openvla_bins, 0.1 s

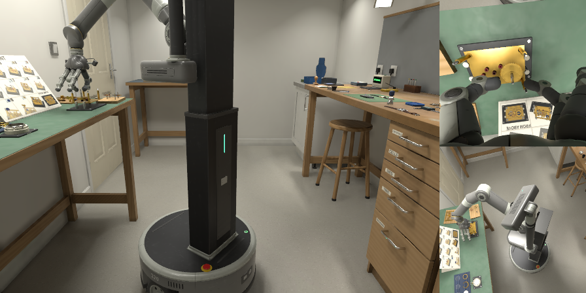R -712 -285 1454, -2 97 23, -16 22 -96, 43, tips 0 -35 158, 30 123 158, 0 32 160, -30 123 158. Base. Camera 1130, 0 -96 -30

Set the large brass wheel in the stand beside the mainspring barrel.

131 118 136 129 131 128 73 128 128 128 128 128 128 128 128 128 128 128 128 128 128 128
